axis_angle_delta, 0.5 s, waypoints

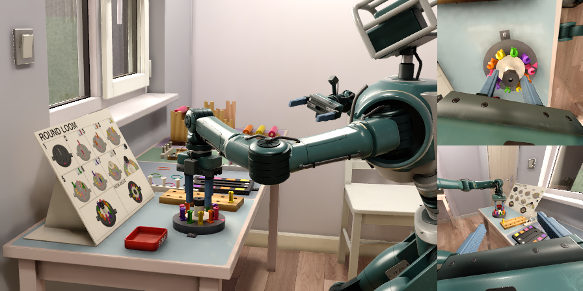R 327 -253 989, 51 86 -7, 83 -47 28, 110. L 510 235 811, 0 0 -100, -97 26 0, 47. Base. Camera 20 1576 1259, 30 -93 -21, -95 -32 2

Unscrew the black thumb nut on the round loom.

left position: -0.1 0.0 0.0; gripper: 2.1
base: 0.0 0.0 0.0
